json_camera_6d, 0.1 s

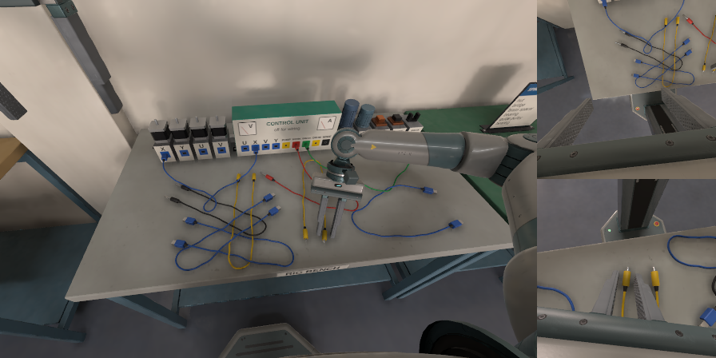R 166 152 622, -11 94 33, -98 -16 14, 29. L -302 -108 316, 0 66 75, 99 -9 8, 128. Base. Camera 591, 0 -66 -75
{"right": {"position": [0.166, 0.152, 0.622], "rotation": [-0.180, 0.308, -0.934, -0.978, -0.160, 0.136], "gripper": 0.029}, "left": {"position": [-0.302, -0.108, 0.316], "rotation": [-0.117, -0.748, 0.653, 0.993, -0.089, 0.076], "gripper": 0.128}, "base": [0.000, 0.000, 0.000]}

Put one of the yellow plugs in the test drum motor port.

{"right": {"position": [0.166, 0.154, 0.625], "rotation": [-0.192, 0.315, -0.929, -0.976, -0.163, 0.147], "gripper": 0.000}, "left": {"position": [-0.302, -0.108, 0.316], "rotation": [-0.117, -0.748, 0.653, 0.993, -0.089, 0.076], "gripper": 0.128}, "base": [0.000, 0.000, 0.000]}
